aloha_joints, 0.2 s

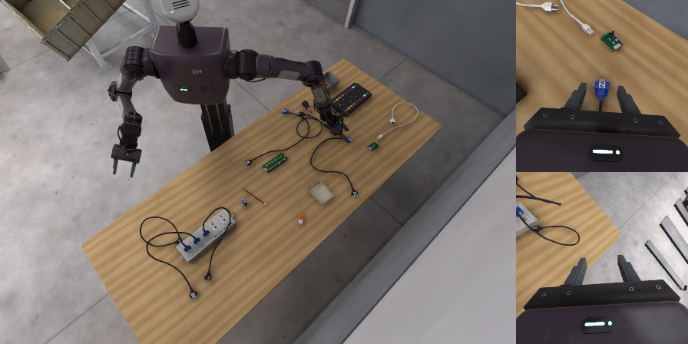R joints -16 39 -9 138 16 -89 4, 436 -303 355, 56 -32 -77, 4 -91 41, 58. L joints -39 69 -60 55 22 -25 -16, -30 767 57, 10 69 -72, 99 -14 0, 58. Torso joints 940. Base. Camera 1025 340 1505, -47 -4 -88, -6 100 -2
[-0.673, 1.205, -1.045, 0.961, 0.388, -0.428, -0.278, 0.53, -0.278, 0.674, -0.159, 2.404, 0.281, -1.550, 0.062, 0.53, 0.940, 0.000, 0.000, 0.000]

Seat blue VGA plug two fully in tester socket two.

[-0.648, 1.174, -1.045, 0.909, 0.379, -0.402, -0.290, 0.53, -0.277, 0.674, -0.159, 2.405, 0.281, -1.550, 0.062, 0.53, 0.940, 0.000, 0.000, 0.000]
